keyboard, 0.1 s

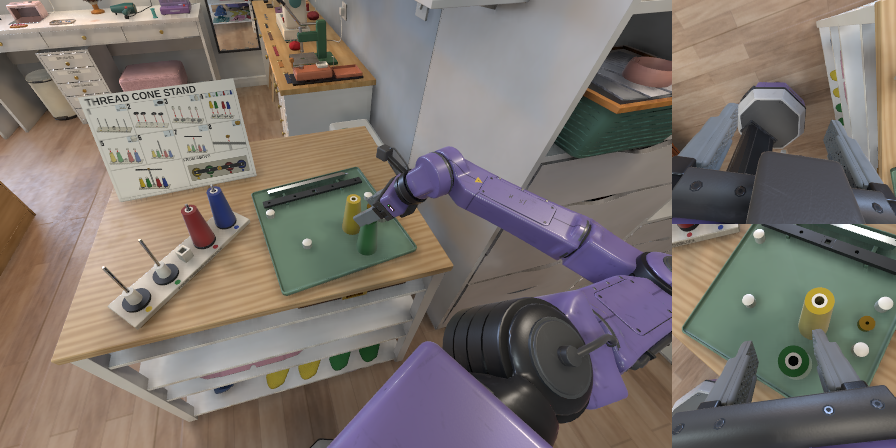R 73 494 491, -54 78 32, 50 0 86, 59. L -459 412 14, 0 100 0, 23 0 97, 94. Base. Camera 641, 0 74 67, 100 0 0

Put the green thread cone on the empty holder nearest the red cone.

R> d1
